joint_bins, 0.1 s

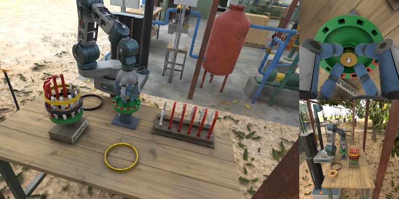R joints 47 -112 7 119 0 54 65, 309 171 172, 0 0 -100, 100 1 0, 38, tips 0 -28 158, 28 0 157, 0 28 158, -28 0 157. Torso joints 565. Base. Camera 1080 421 714, -82 -14 -56, -23 97 10

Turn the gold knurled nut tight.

123 132 125 131 128 128 85 60 128 128 128 128 128 128 128 128 128 128 128 128 128 128 128 128
